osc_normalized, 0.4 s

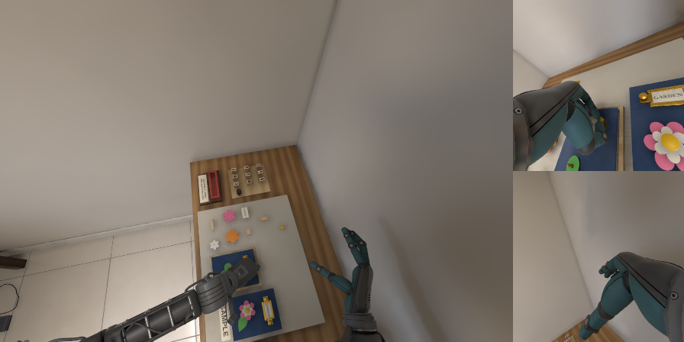R 372 -125 343, 62 68 -38, 77 -44 46, 96, tips 15 -12 123, 21 106 124, 4 106 125, -13 107 122. L 269 65 53, 0 -2 -100, -86 51 0, 2, tips 19 -34 106, 19 -56 108, 7 -45 63, -10 -43 55. Base. Camera 223 21 901, 48 15 -87, 31 -95 0

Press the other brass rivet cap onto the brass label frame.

[0.000, 0.000, 0.000, 0.000, 0.000, 0.000, -1.00, 0.000, 0.000, 0.000, 0.000, 0.000, 0.000, 0.000, 0.000, 0.000, 0.000, 0.000, 0.000, 0.002, -0.003, -0.005, 0.000, 0.000, 0.000, 1.00, 0.005, -0.018, -0.008, 0.012, 0.022, -0.017, 0.000, 0.000, 0.000, 0.000, 0.000, 0.007, 0.000, 0.000, 0.000]
